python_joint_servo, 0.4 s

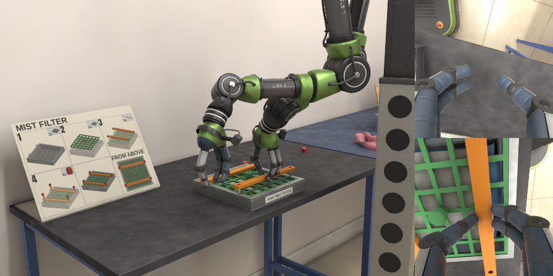R joints -76 11 68 -41 -83 -82, 254 184 76, 0 -1 -100, -97 26 0, 16, tips 0 -16 144, 12 17 146, -12 17 146. L joints 48 -19 111 -27 -61 -136, 259 481 145, 0 0 -100, 8 100 0, 38, tips 0 28 146, 12 -27 147, -12 -27 147. Torso joints 800. Base. Camera -411 1530 559, 53 -81 -24, -84 -54 -3
right.servo_j([-1.329, 0.189, 1.191, -0.710, -1.444, -1.439])
right.gripper.move(0.016)
right.move_thumb(0.000, -0.016, 0.144)
right.move_index(0.012, 0.017, 0.146)
right.move_middle(-0.012, 0.017, 0.146)
left.servo_j([0.831, -0.336, 1.939, -0.466, -1.064, -2.370])
left.gripper.move(0.038)
left.move_thumb(0.000, 0.028, 0.146)
left.move_index(0.012, -0.027, 0.147)
left.move_middle(-0.012, -0.027, 0.147)
torso.move(0.800)
base.move(0.000, 0.000, 0.000)

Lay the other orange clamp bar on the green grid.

right.servo_j([-1.324, 0.203, 1.138, -0.705, -1.412, -1.422])
right.gripper.move(0.001)
right.move_thumb(0.000, 0.005, 0.135)
right.move_index(0.012, -0.003, 0.138)
right.move_middle(-0.012, 0.000, 0.139)
